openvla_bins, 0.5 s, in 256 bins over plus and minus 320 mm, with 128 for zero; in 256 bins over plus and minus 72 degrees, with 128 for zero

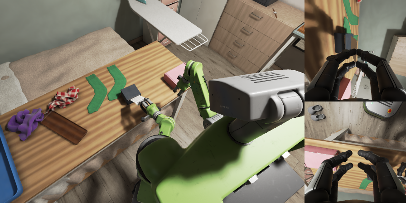R 177 -68 1041, -13 39 91, -67 64 -37, 12, tips 18 -14 147, 18 14 147, -18 14 147, -18 -14 146. L -61 7 1033, -57 -48 67, -15 -73 -66, 0, tips 18 8 145, 18 -3 145, -18 -5 145, -18 7 146. Base. Camera 1057, 5 -53 -85

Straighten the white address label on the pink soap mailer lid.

128 128 128 128 128 128 25 128 128 128 128 128 128 128 128 128 128 128 128 128 128 128 128 128 128 0 128 128 128 128 128 128 128 128 128 128 128 128 131 109 130
